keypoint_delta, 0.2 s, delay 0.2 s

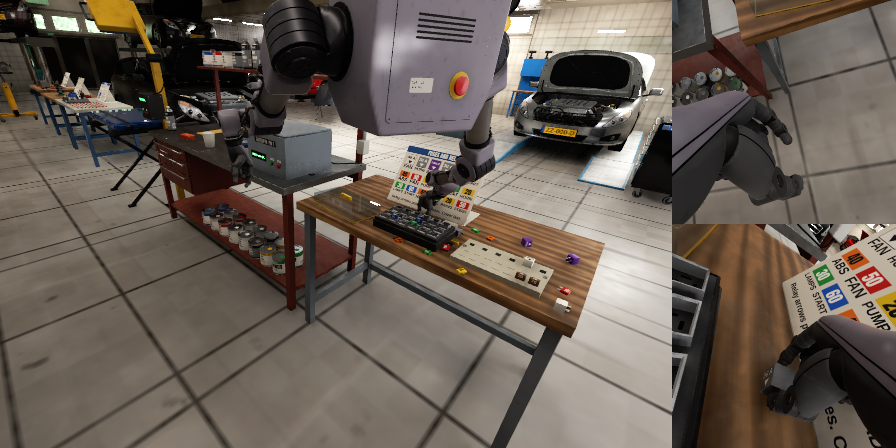R 437 616 1339, -1 100 2, -30 -2 95, 14, tips 15 27 125, 22 67 126, 5 44 74, -11 40 66, -27 38 60. L -344 414 1127, -11 82 -57, -37 -56 -74, 24, tips 15 -20 124, 23 -73 125, 5 -44 74, -11 -40 66, -27 -38 59. Base. Camera 631, 2 46 89, 100 -4 0

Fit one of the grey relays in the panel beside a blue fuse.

R500496500496500513504500487t502518495i499484495m500500496r500500495l500500497 L500500500498498497502503503t500500500i500500500m500500501r500500500l500500499 B500500500
